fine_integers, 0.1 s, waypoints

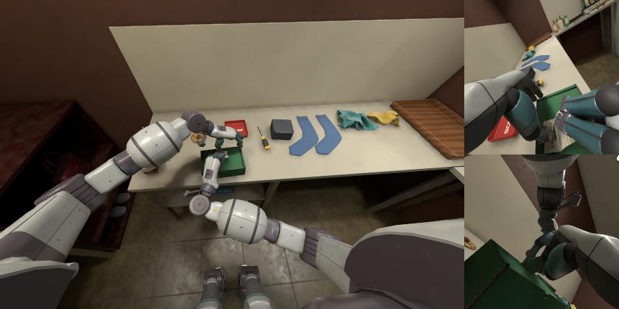R 540 4 110, 74 -47 -49, 51 -8 86, 0, tips 22 52 152, 25 67 154, 9 56 79. L 603 -39 101, -1 -14 -99, -24 96 -14, 80, tips 21 -8 153, 30 -108 155, 6 -109 154. Base. Camera 107 -7 733, 58 -5 -81, -9 -100 0
54007,436,11009,17407,12024,4828,0,2158,5204,15205,2473,6741,15440,882,5561,7913,60266,-3903,10141,3780,-30880,2192,7990,2119,-817,15285,2987,-10834,15461,575,-10860,15441,0,0,0

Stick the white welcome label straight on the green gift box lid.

54052,493,11064,17428,11996,4817,0,2164,6203,14807,2639,5658,15050,883,5640,7831,60272,-3906,9544,3754,-30859,2529,8064,2192,-660,15302,2981,-10861,15457,579,-10903,15376,14,-30,-3
